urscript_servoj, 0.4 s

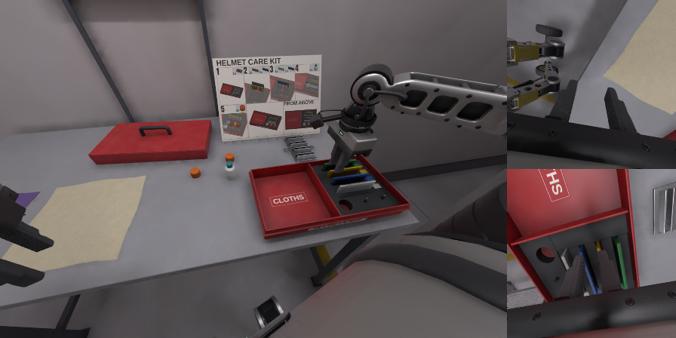R joints 89 95 -87 124 -90 93 -41, 302 -403 91, -1 -3 -100, 94 -35 0, 21. L joints 103 58 -89 129 103 -95 -19, 331 198 152, 0 0 -100, 100 0 0, 40. Torso joints 397. Base. Head -28 45. Camera 112 -39 413, 62 -34 -70, -48 -88 0
servoj([1.5494, 1.6618, -1.5152, 2.1720, -1.5696, 1.6221, -0.7073]) # right
rq_move(207) # right
servoj([1.7979, 1.0099, -1.5508, 2.2435, 1.7977, -1.6576, -0.3247]) # left
rq_move(162) # left
set_torso([0.397])
set_base([0.000, 0.000, 0.0000])
set_head([-0.4971, 0.7813])

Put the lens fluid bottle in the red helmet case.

servoj([1.5988, 1.2789, -1.5641, 2.0912, -1.5684, 1.6823, -0.3329]) # right
rq_move(197) # right
servoj([1.7947, 1.0110, -1.5498, 2.2444, 1.7955, -1.6568, -0.3251]) # left
set_base([0.000, 0.000, -0.0001])
